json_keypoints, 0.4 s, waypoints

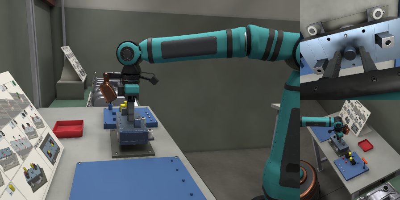R 576 -66 983, 0 0 -100, -26 97 0, 40. Camera 450 753 1241, 7 -97 -23, -100 -8 3
{"arm": {"points": [576.4, -66.0, 1103.1, 584.0, -95.0, 983.0, 568.3, -36.8, 983.1]}}

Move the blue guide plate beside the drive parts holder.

{"arm": {"points": [576.4, -66.0, 1111.1, 578.8, -75.7, 991.1, 573.5, -56.1, 991.1]}}
